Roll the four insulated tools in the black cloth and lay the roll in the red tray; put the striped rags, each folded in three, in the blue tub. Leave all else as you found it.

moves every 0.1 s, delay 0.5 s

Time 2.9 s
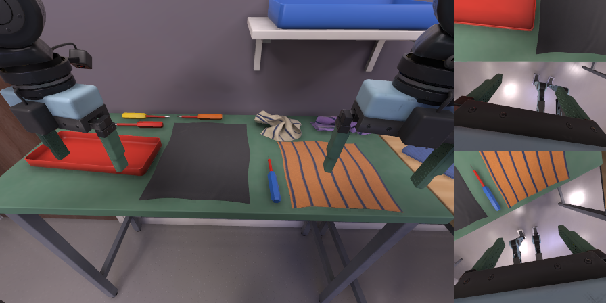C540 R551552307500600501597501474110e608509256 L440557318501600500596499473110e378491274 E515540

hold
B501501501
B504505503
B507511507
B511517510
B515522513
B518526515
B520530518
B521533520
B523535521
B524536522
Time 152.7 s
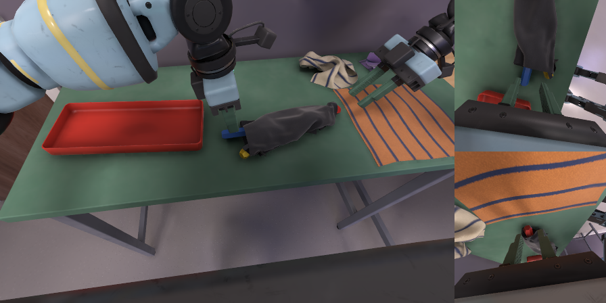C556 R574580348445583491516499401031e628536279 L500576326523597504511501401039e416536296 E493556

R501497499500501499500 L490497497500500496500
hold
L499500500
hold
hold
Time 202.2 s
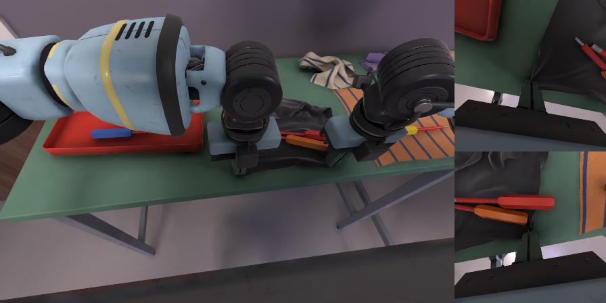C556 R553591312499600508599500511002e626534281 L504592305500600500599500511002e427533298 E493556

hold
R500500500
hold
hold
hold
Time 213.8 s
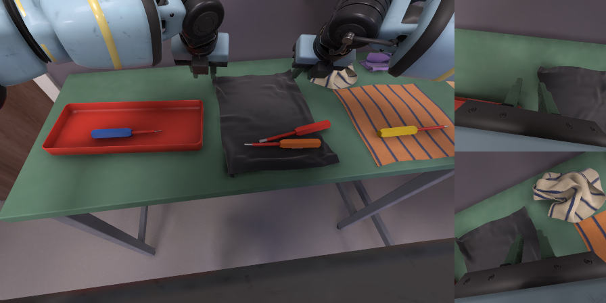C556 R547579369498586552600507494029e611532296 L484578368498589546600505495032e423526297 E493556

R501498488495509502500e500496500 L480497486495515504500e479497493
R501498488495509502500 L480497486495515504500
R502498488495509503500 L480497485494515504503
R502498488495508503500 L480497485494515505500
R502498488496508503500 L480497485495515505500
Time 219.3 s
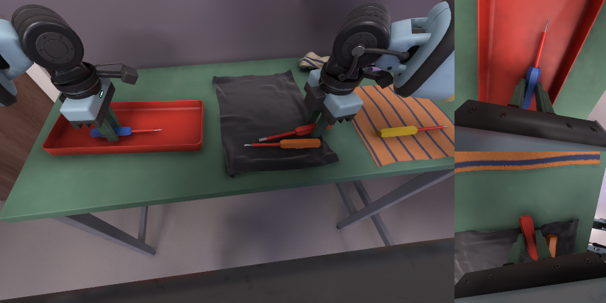C556 R548591334500600500524500403022e614536293 L434590330500600500504500400021e379530276 E493556

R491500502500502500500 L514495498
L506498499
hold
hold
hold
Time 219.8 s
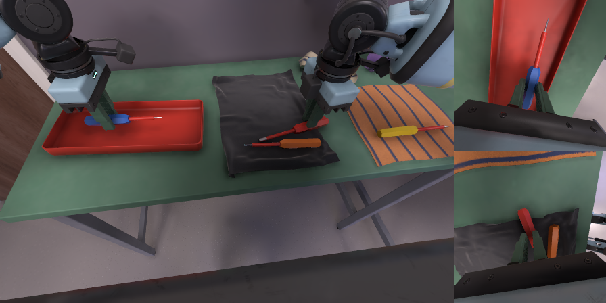C556 R545587336500600500520500402012e611534296 L437580330500600500505500400021e381525277 E493556

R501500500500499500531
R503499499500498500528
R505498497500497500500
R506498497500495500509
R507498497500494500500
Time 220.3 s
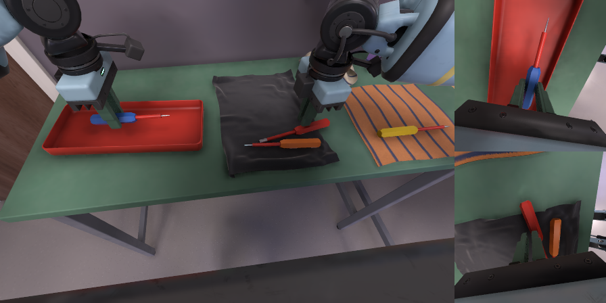C556 R542587337500600500518500402009e609534297 L441579329500600500506500400021e383524278 E493556

R507499497500495500500
R506504497500496500500
R504509498500496500500
R502513499
R501513500
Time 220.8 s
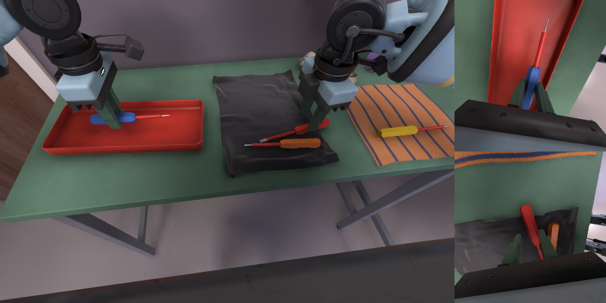C556 R545586336500600500524500403034e610534296 L441579329500600500506500400021e383524278 E493556

R500511500
R500507500
R500504500
hold
R500501500500500500496
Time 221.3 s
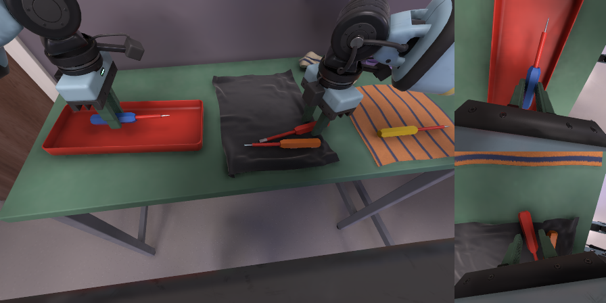C556 R547590335500600500530500405034e613535294 L441579329500600500506500400021e383524278 E493556

hold
R500501500500500500496
R500501499500500500496
hold
R501501500499500500497
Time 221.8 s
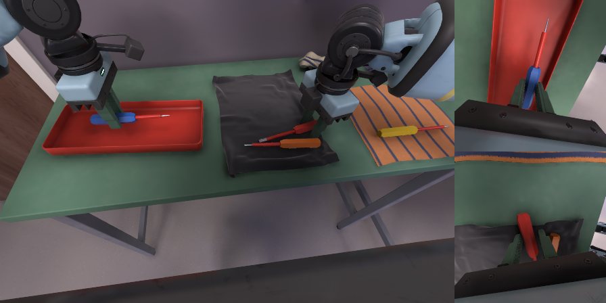C556 R547592335500600500530500405034e613537295 L441579329500600500506500400021e383524279 E493556

hold
R500501500500500500500
hold
R500501500500500500496
hold
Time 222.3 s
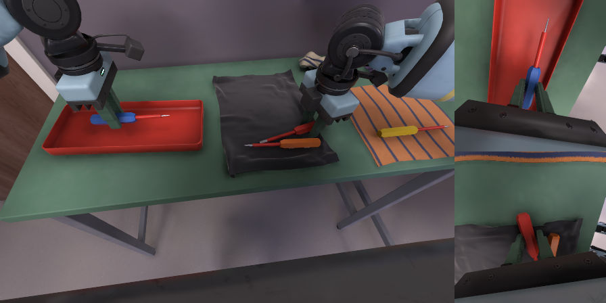C556 R547592335500600500530500405024e613537294 L441579329500600500506500400021e383524278 E493556

hold
hold
R500501500500500500496
hold
hold
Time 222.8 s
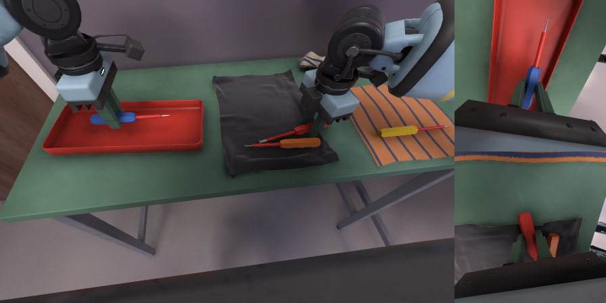C556 R547592335500600500530500405023e613537294 L441579329500600500506500400021e383524278 E493556

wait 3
R500499500
R500497500
R498494501500502500500
R496492502500503500500
R493494503500503500500
R490497503500504500500
R489499503500504500500
R489499504500504500500
R489499504500504500500
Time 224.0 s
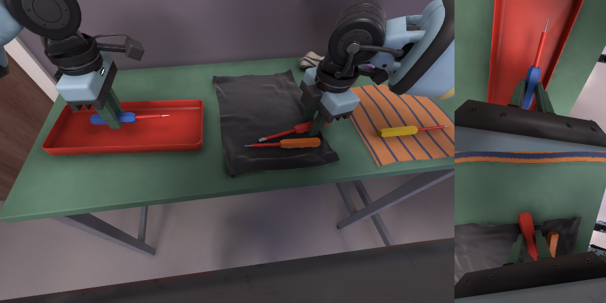C556 R546591335500600500528500404022e612536295 L441579329500600500506500400021e383524278 E493556

R488500503500504500500
R488500503501504500500
R489500503501504500500
R489500504500504500500
R489501503500504500500
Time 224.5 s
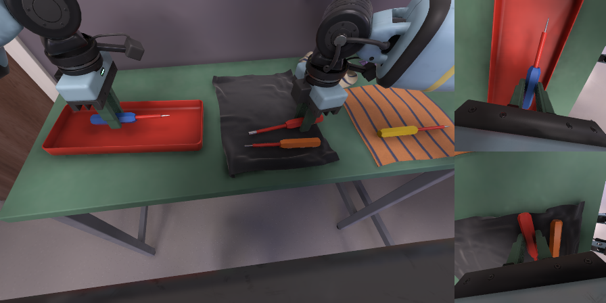C556 R541590337500600500521500402022e608536298 L441579329500600500506500400021e383524278 E493556

R491503503500503500500
R494506502500502500500e496499502
R497506501
R499504501
R500503500
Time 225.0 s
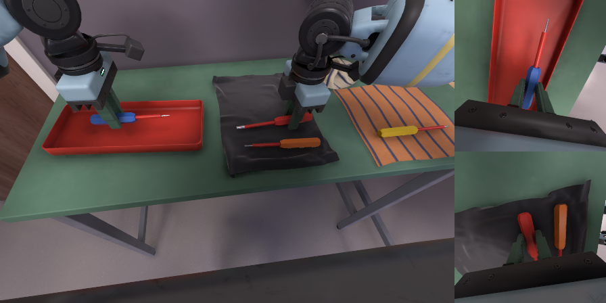C556 R535590339500600500514500401022e603536301 L441579329500600500506500400021e383524278 E493556

hold
hold
hold
R500500500500500500510
R500500500500500500506
